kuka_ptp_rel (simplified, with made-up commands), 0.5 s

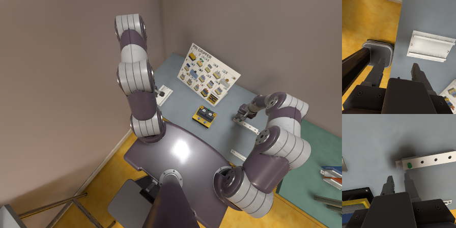R joints 0 62 27 59 1 32 0, 531 -185 88, -1 0 -100, 0 -100 0, 27. L joints 44 36 32 114 -5 -2 51, 264 386 149, 1 0 -100, 100 0 1, 66. Torso joints 912. Base. Camera -10 34 913, 31 22 -92, 57 -82 0

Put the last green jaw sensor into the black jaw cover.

R: PTP_REL {A1 3.33, A2 5.32, A3 -2.75, A4 -5.10, A5 0.05, A6 2.51, A7 -3.38}
L: PTP_REL {A1 0.00, A2 -0.11, A3 0.14, A4 -0.03, A5 0.17, A6 -0.01, A7 -0.17}
